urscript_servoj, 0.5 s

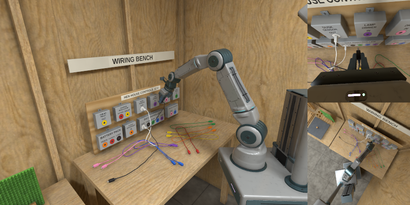R joints 37 23 -12 94 20 31 -24, 510 -446 274, 44 -34 -83, -61 -79 0, 12. Torso joints 517. Base. Camera 445 765 658, 9 -95 -31, -100 -8 -5
servoj([0.6493, 0.4008, -0.2149, 1.6484, 0.3529, 0.5348, -0.4210])
rq_move(228)
set_torso([0.517])
set_base([0.000, 0.000, 0.0000])

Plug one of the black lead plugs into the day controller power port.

servoj([0.7444, 0.5479, -0.0978, 1.7677, 0.4480, 0.2610, -0.5127])
rq_move(255)
set_base([0.000, 0.000, -0.0002])
